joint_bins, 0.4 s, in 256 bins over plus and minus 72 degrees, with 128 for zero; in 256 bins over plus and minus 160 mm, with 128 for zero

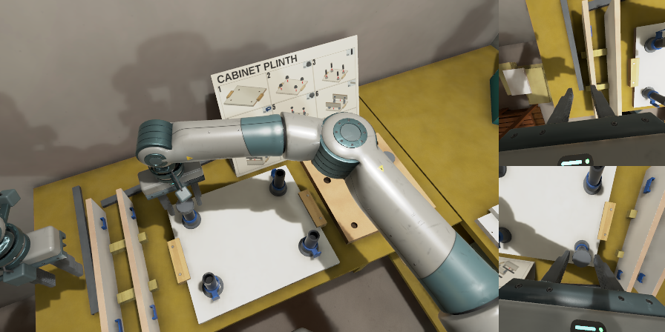R joints 99 -5 -91 68 -81 91 73, 619 149 117, 0 0 -100, -1 100 0, 60. L joints 131 63 -124 108 107 -88 39, 532 423 168, 0 0 -100, 0 -100 0, 44. Torso joints 604. Base. Camera 245 114 817, 50 -19 -84, -37 -93 -1

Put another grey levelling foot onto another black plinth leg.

128 128 131 127 127 131 74 120 128 128 128 128 128 128 128 88 128 128 128 128
